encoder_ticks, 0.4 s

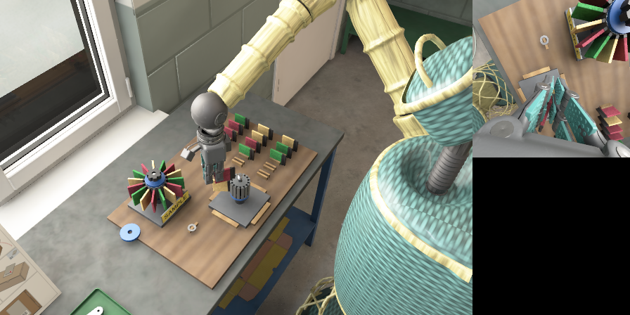R joints 135 14 61 115 -53 -62 24, 556 104 171, 0 0 -100, 82 -57 0, 6. Torso joints 448. Camera 60 681 1046, 40 -56 -73, -81 -59 0
3583,2210,2739,3351,1449,1337,2320,6,448

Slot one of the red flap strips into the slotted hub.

3575,2207,2738,3348,1447,1344,2315,0,448
